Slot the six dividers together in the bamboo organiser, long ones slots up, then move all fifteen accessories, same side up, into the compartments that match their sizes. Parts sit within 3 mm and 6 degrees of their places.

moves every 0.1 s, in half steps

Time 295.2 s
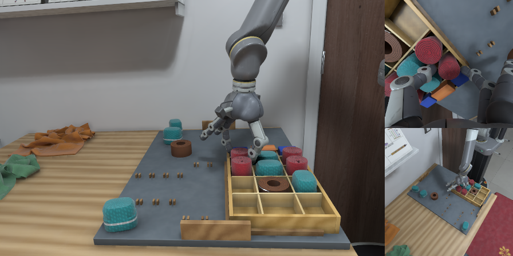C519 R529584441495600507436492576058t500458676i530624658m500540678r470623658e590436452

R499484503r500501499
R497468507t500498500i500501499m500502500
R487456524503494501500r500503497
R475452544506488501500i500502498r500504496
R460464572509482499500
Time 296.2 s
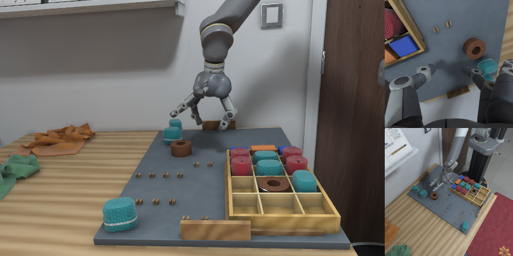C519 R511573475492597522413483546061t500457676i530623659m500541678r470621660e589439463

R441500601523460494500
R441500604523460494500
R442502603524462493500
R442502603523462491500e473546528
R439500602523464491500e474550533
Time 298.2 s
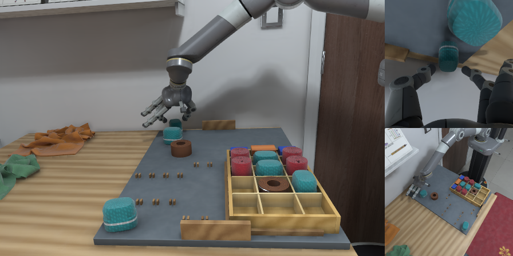C519 R477584535484584551403497475061t500457676i530623659m500541678r470621660e571477479

R500520500
R500514500t500504500i500502498m500496500r500504497
Rt500512500m500488500
R500502500
R500500500t500502500m500497500
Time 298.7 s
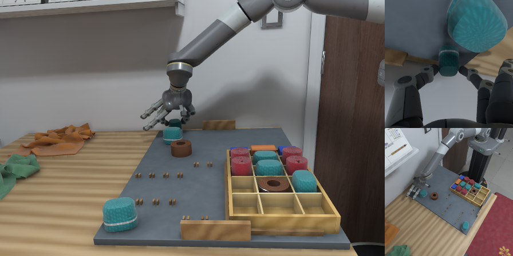C519 R477588535484584551403497475046t500464676i530622660m500534678r470624657e571479479

Rt500504499i500501499m500493498r500497503
Rt500509497i500497502m500484495r500493506
Rt500513496i500493505m500481494r500493506
Rt500512497i500492506r500492506
Rt500514497i500495504m500480495r500492506
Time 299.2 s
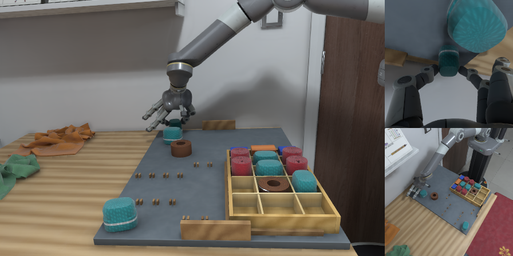C519 R477588535484584551403497475044t500465675i530609669m500532677r470616664e571479479

Ri500498501r500492506
Rr500492505
R500498500m500480494r500492505
R500484500i500502498r500493504
R502466499r500492504
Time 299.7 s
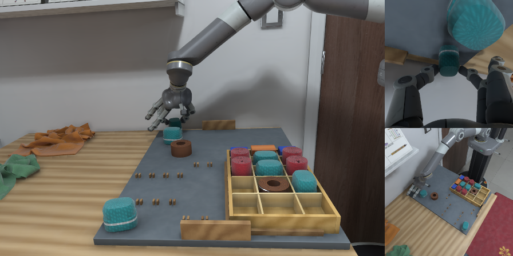C519 R477587535484584551403497475044t500465675i530603673m500532678r470605671e571478479

R504440495
R509422484r500494503
R520424462r500494503
R535440437500504500500
R547462414499506498500
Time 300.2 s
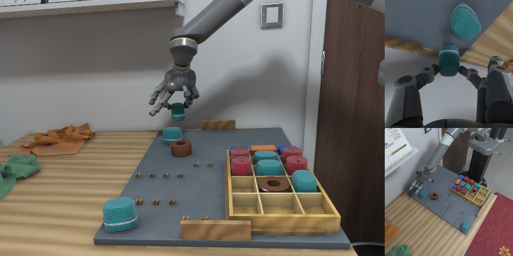C519 R483568525484584551403496476044t500465675i530602674m500532678r470596676e576461474

R554480399499506498500e526434450
R559492391500506500500e524444447
R560498390501508497500
R560502393501508497500
R559504391501508497500
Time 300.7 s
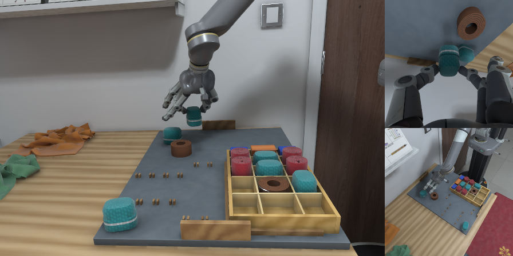C519 R499566495487584552402496481044t500465675i530602674m500532678r470595676e583445458

R560504390499510498500
R560502390499510498500
R559502391501510497500
R559502391501510497500
R559502391500508500500
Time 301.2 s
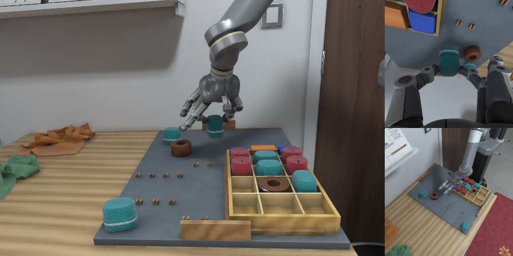C519 R515566464492584553401496490044t500465675i530602674m500532678r470595676e589438443

R560504390500508500500
R559502391501510497500
R557502393501510497500e512498460
R559502391499508498500
R560502393499508498500
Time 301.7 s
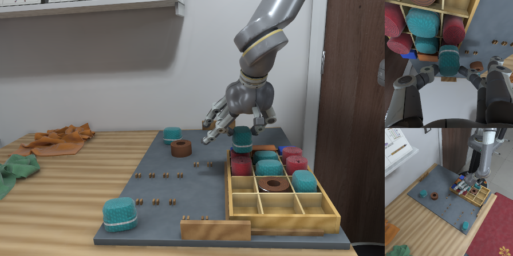C519 R530567437495584553400496497044t500465675i530602674m500532678r470595676e594436430

R560502393500508500500
R560504393500508500500
R559502391501508497500
R557502393501508497500
R558502394500506500500
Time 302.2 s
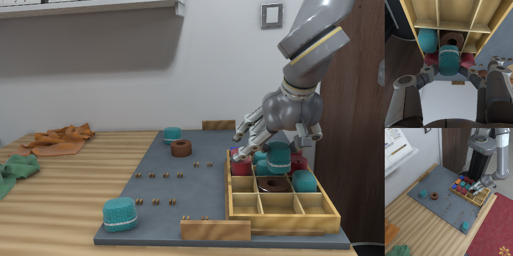C519 R547567406500584554400497505044t500465675i530602674m500532678r470595676e598438416

R556502398500506500500
R549500413
R539502429499504498500
R528504452
R515504473
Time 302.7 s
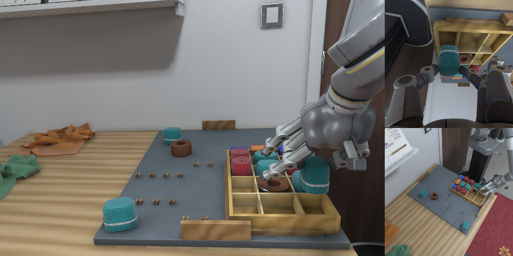C519 R559568383502584554400497509044t500465675i530602674m500532678r470595676e601443405

R506502488
hold
hold
hold
R499512503
R499528503
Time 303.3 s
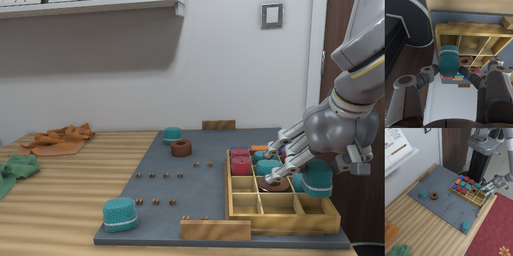C519 R560570383502584554400497509044t500465675i530602674m500532678r470595676e601444404

R499546503
R499558503498500501500
R501560502e475534493
R501550502e479532495
R500532500e489520495
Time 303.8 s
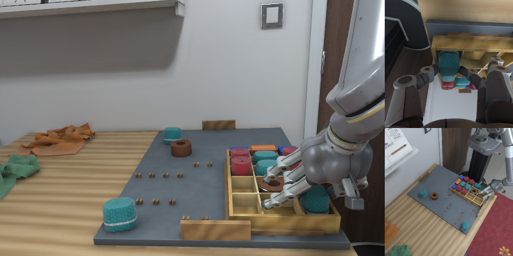C519 R560584383502584554400497509044t500465675i530602674m500532678r470595676e595452401

R500518500t500510498i500505497m500484496e495510496
R500508500t500503499i500502499m500495499
Rt500499500i500501500m500501500
Rt500498500i500499501m500502500
Rt500497500i500498501m500503500
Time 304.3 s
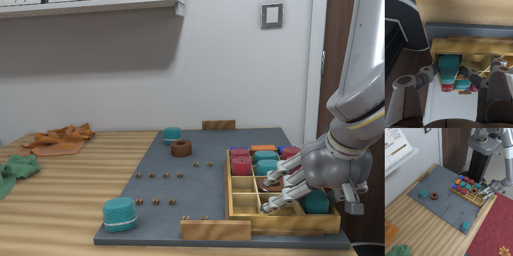C519 R560586383502585553400496509047t500463676i530603673m500534678r470595676e595454400

Rt500496500i500501499m500504500
Rt500495500i500511493m500505500r500514492
Ri500522484r500517491
Rt500498500i500517488r500517490
Ri500516487r500516489
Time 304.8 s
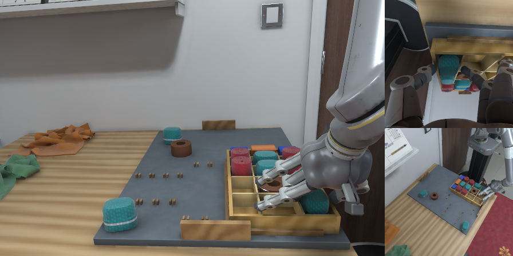C519 R560587383502585553400497509057t500459675i530618663m500539678r470612667e595454400

R500500500i500506494r500513490
Ri500505495r500510492
Rr500506495
hold
hold
R499482503
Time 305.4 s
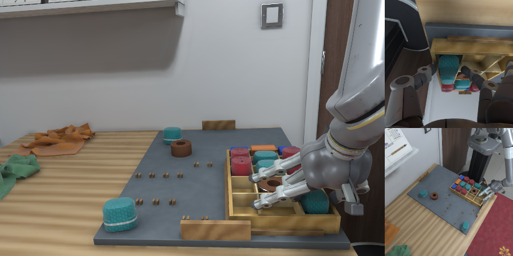C519 R560587383502585553400497509057t500459675i530624657m500539678r470625657e595454400

R496464508500502500500t500498500m500502500
R484446526498506504500
R470438548497510509500
R453448573493516515500
R439466595490522521500
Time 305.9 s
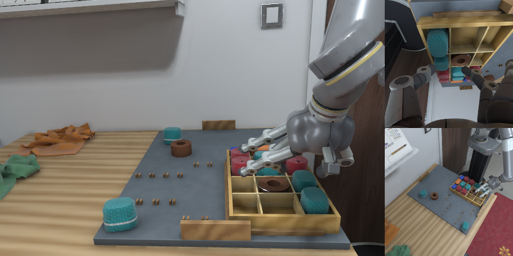C519 R553573393500586550402490517061t500457675i530624657m500541678r470625657e598442410

R433484604488528525500
R432494605487530526500
R432498605485532527500
R433498604484536530500
R433498604482538530500
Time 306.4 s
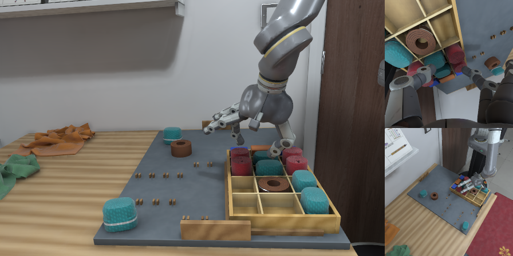C519 R534571422490591540417470548061t500457675i530624657m500541678r470625657e598434426

R433498604480538528500
R435498606479538529500
R435498603478538528500
R435500603477540526500e486500568
R433500604475540527500
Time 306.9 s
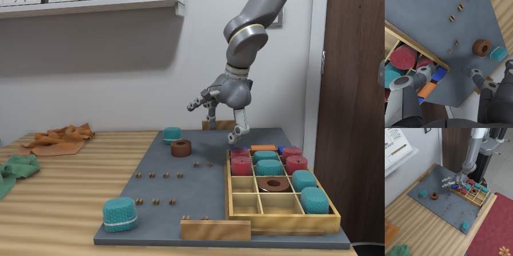C519 R516571451479594527451466580061t500457675i530624657m500541678r470625657e595432443

R433500604474540525500
R435498603474538523500
R432500603473538521500
R432502605472536519500
R432500605474534518500
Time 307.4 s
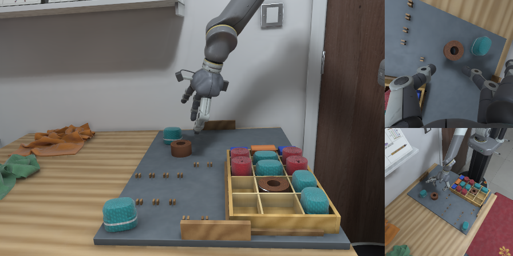C519 R497571481468594514492483598061t500457675i530624657m500541678r470625657e590438466

R430500607474532515500
R431504604475530513500
R434512599477526513500e490564594
R447528578482520510500e486568575
R463540555489512505500
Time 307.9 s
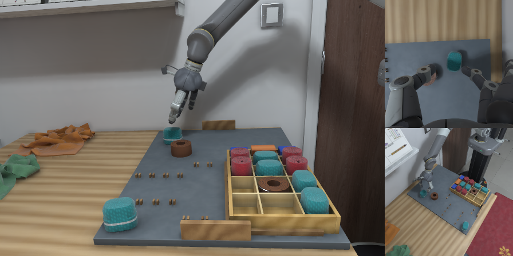C519 R479574508460592504520504598061t500457675i530624657m500541678r470625657e586454490

R478540528495506503500
R491530508498502504500
R499514498
R501504497
hold
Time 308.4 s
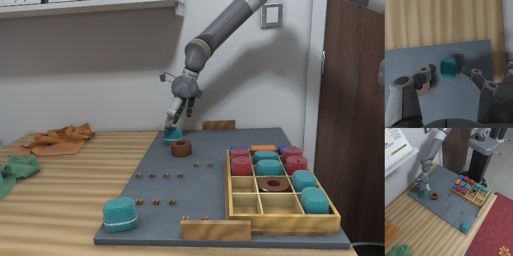C519 R477581512459591503523507597061t500457675i530624657m500541678r470625657e584461494

hold
hold
hold
R501508497
R501518497500502500500
R502526499
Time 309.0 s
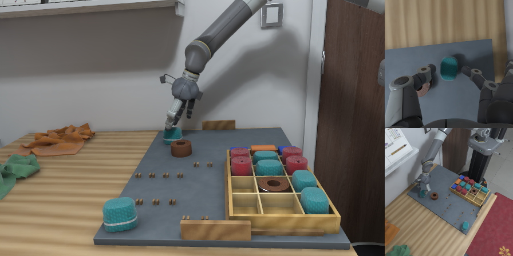C519 R477583512459591503523507597061t500457675i530624657m500541678r470625657e584462494

R502528499
R500520500
R500512500t500504500m500496500
R501506502t500512500m500488500
hold
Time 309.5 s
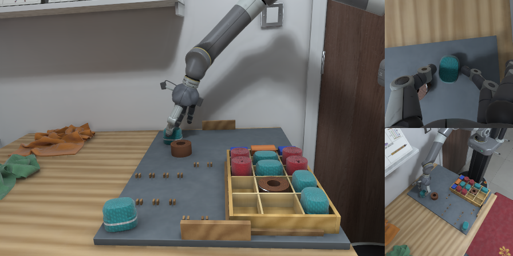C519 R477588511459591503523507597058t500458675i530624657m500540678r470625657e582465494

R500500500t500502500i500500501m500497500
Rt500505499i500497503m500491498r500497503
Rt500510497i500493506m500483495r500493506
Rt500513497i500493506m500480494r500491508
Rt500515496i500492506m500479494r500492506
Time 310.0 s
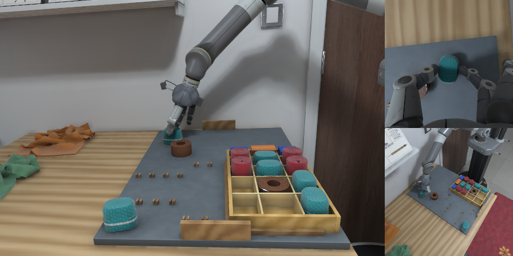C519 R477588512458591503523507597044t500465675i530619661m500532677r470619662e582465494

Ri500492506r500492506
Ri500492506r500493505
Ri500492505r500497502
R500498500i500492505
R500484500i500492505r500501499
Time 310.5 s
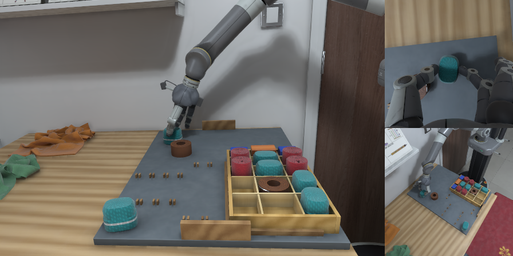C519 R477588512458591503523507597044t500465675i530607670m500532677r470606672e582465494

R502464499i500492505
R505438494500498500500i500492504
R509420484499494498500
R520424459499486498500
R533442431500474500500i500496501
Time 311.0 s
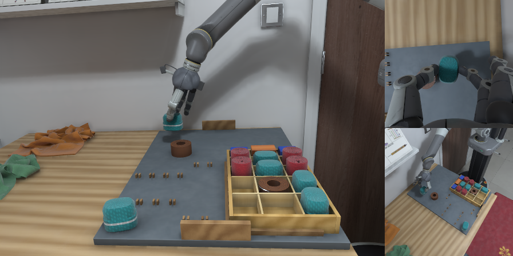C519 R478573509458591502520507598044t500465675i530598675m500532677r470603674e588453492

R544462409500462500500e541452506
R550480400499454498500e539466517
R551494397499450498500e530482523
R551500397499446498500e524492527
R549502398499442498500e518502529
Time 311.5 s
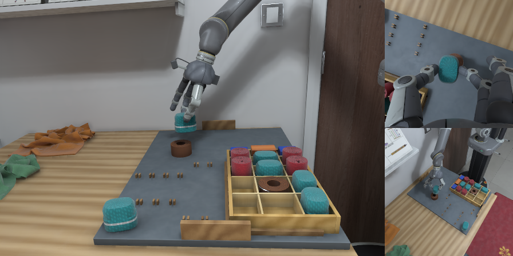C519 R492566480462591484475506597044t500465675i530594676m500532677r470603674e598444495

R549500398499440498500e512508528
R549502398497440499500
R547502399497440499500
R547502399499440498500
R547500399499440498500
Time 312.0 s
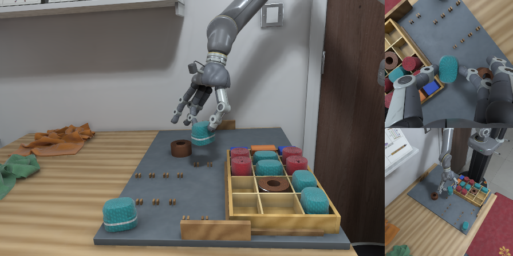C519 R506566451477591466427506568044t500465675i530594676m500532677r470603674e599446499

R548500397497442499500
R548502397499444498500
R549502395499448498500
R548500397499452498500e471520479
R544498409499462498500
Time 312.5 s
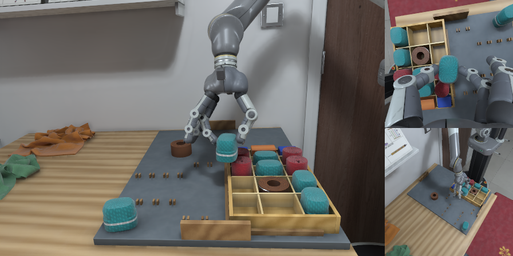C519 R519566422497591459403506522044t500465675i530594676m500532677r470603674e592450495

R535500425499472498500
R525500449499482498500
R514500468500490500500
R505500487
hold
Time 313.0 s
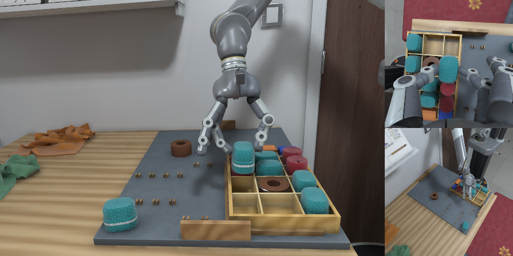C519 R526567409504591459400507506044t500465675i530594676m500532677r470603674e588451490

R498498501499500498500
hold
hold
R503514501498500501500
R504530502
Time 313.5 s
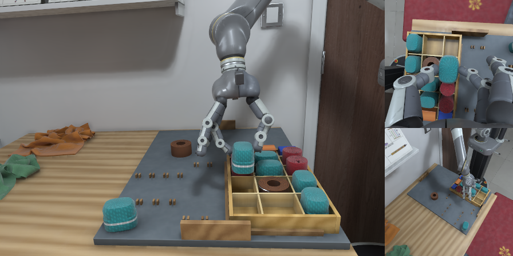C519 R526568409504591458400507506044t500465675i530594676m500532677r470603674e588452490

R502552503
R499566503
R498564501
R500554500
R503536501
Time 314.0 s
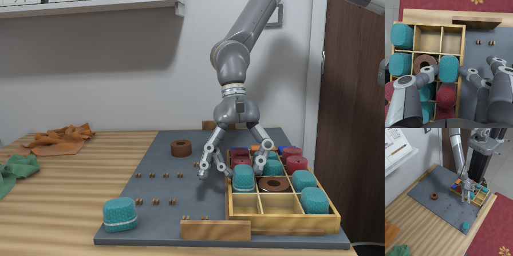C519 R526583409504591458400507506044t500465675i530594676m500532677r470603674e582461490

R501522502501500502500t500511497m500485496r500504497e494514502
R500510500t500504499m500495499r500502499
Rt500499500m500501500r500501500
Rt500498500m500502500
Rt500497500m500504500
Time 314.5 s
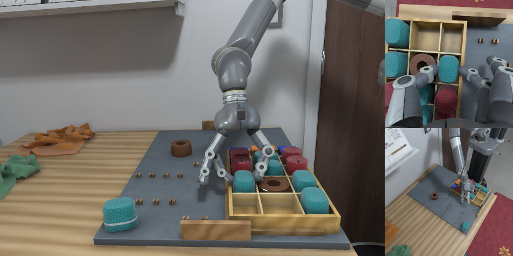C519 R526586409504591458400507506047t500463676i530594676m500533677r470602674e581463490

Rt500496500m500505501r500499500
Rt500495500i500514493m500507501r500511493
Rt500497500i500517491m500508501r500514491
Ri500521488m500509501r500513491
Ri500515490m500508501r500508494
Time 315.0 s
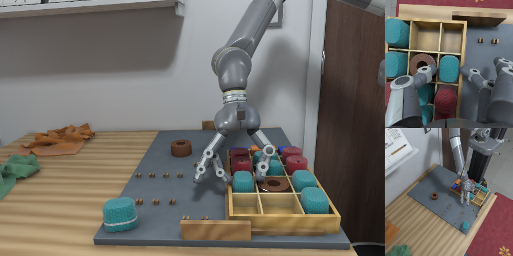C519 R526586409504591458400506506055t500459676i530610668m500537677r470614666e581463490

Ri500512491m500507501r500508493
Ri500509493r500508493
Rm500498500
hold
Ri500501499m500496500
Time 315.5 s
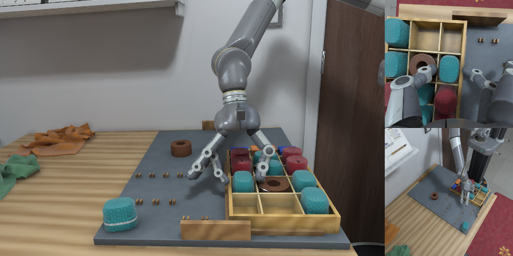C519 R526586409504591458400507506060t500459676i530624657m500542678r470620661e581463490

R500498500r500505496
R499482503
R496462508t500495500m500504500
R485446527502494503500t500488500m500512500
R471440554506488505500
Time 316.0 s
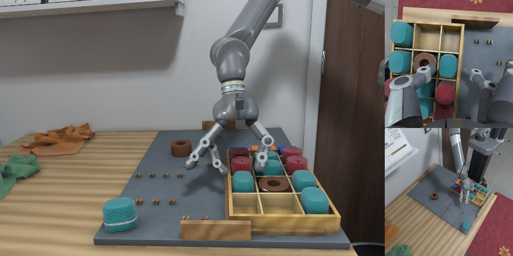C519 R524579412503591459400505504065t500455676i530624657m500544678r470624657e584459491

R454450581510482508500t500491500
R443468600515476511500
R437486609516470513500e503508515
R438496611518466512500e494520512
R436502612521464512500
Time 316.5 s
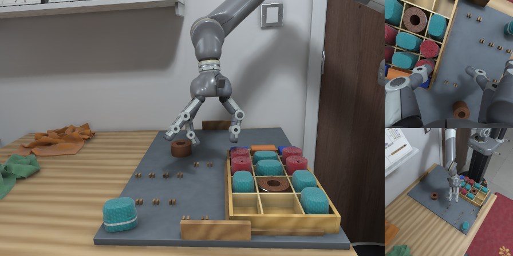C519 R509571440502596472402496479082t500447676i530624657m500551678r470625657e587458496

R435500610522462514500
R438500611522462511500
R438502611523464509500
R437512609520468508500
R441522601516472506500
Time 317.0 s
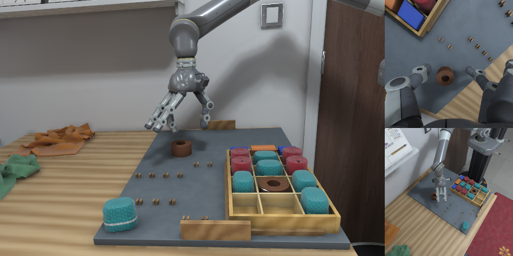C519 R492572471499600491416494445082t500447676i530624657m500551678r470625657e582465495

R455540582514480503500
R467554554509488503500e477556499
R482550527e486542505
R494536509504498502500
R498518501
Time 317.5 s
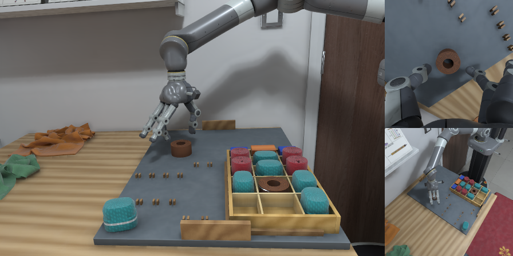C519 R484583485498600497423497436082t500446676i530624657m500551678r470625657e577478494

hold
hold
hold
R500508500
R500516500
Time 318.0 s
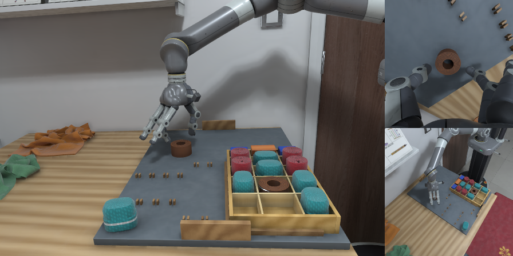C519 R484584485498600498423497436082t500446676i530624657m500551678r470625657e577478494

R500524500498502501500
R500528500
R502524499
R502512499t500505500m500496500
R500504500t500512500m500488500
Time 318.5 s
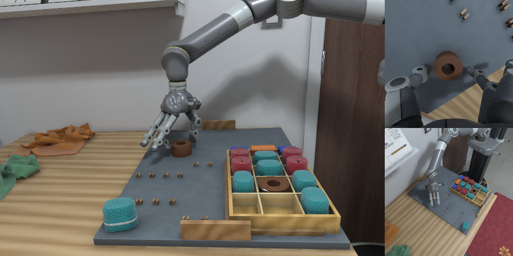C519 R484591485497600497423496437081t500447676i530624657m500551678r470625657e576481494

Rt500512500
R500502500t500502500m500497500
Rt500504500i500496503m500493499r500497502
Rt500509499i500493506m500485497r500493506
Rt500513498i500493506m500480496r500493506
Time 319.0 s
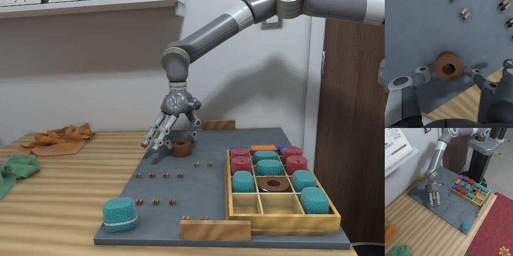C519 R484591485497600497423496437066t500454676i530620661m500543678r470621660e576481494

Ri500492506r500492506
Rt500516498i500492506m500478496r500492506
Ri500492506r500492506
Ri500492505r500492505
R500498500i500492505r500492505
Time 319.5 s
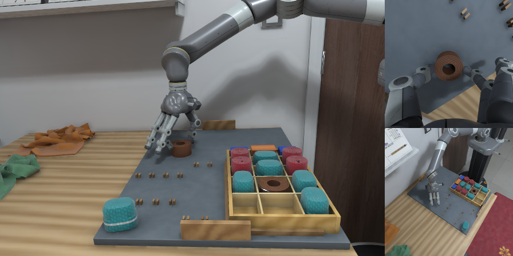C519 R484591485497600497423496437065t500455676i530608669m500543678r470608669e576481494

R500482500i500492505r500492505
R501462497i500492505r500492505
R504434492
R512416482
R527422455e525434497
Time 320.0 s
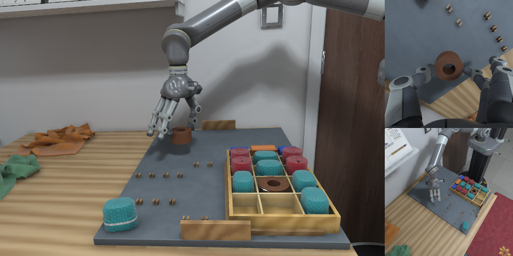C519 R486576482497600498423496437065t500455676i530599675m500543678r470600675e579472494

R544442426e527434493
R556466405e524438486
R564484392e520444479
R568496387e513454474
R567500386e510460469
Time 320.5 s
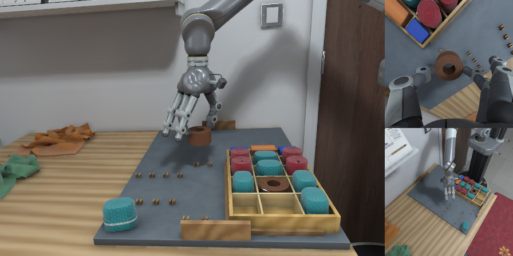C519 R503569453497600498423496437065t500455676i530599675m500543678r470599675e585455490

R566502389e508466465
R568500387e503470462
R568500387e502474457
R568500387e500478454
R566502389e498482451
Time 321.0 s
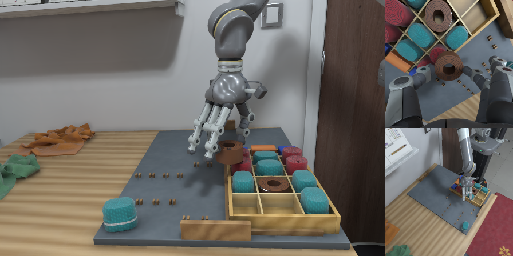C519 R521570421497600498423496437065t500455676i530599675m500543678r470599675e586447478

R566500389e497482446
R568502387e495488443
R564502392e495492443
R556500405e495494447
R549500423e495496455
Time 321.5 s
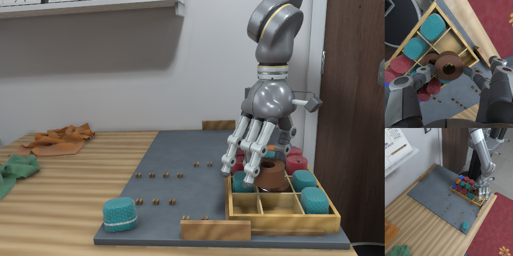C519 R538571392497600498423496437065t500455676i530599675m500543678r470599675e585443462

R533502446e497500468
R518504470e498504482
R506502488
hold
hold
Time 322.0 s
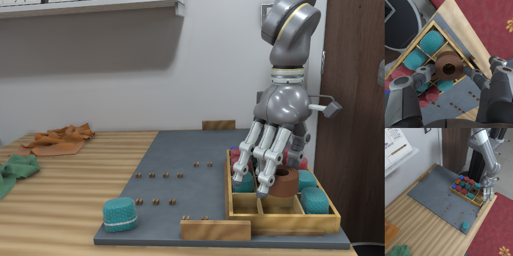C519 R542571386497600498423496437065t500455676i530599675m500543678r470599675e584444456

R500510500
R500522500
R499540498
R499550498
R500550500
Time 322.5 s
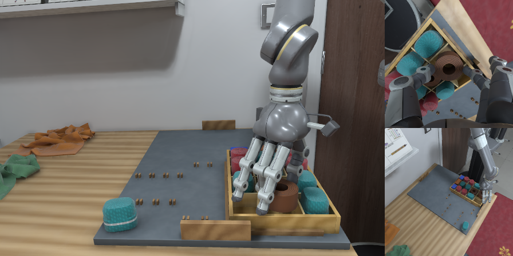C519 R542580386498600498423497437065t500455676i530599675m500543678r470599675e581448454

R500540500
R501528502
R500514500t500511498m500483497
R500506500t500504499m500494499
R500504500t500499500m500501500
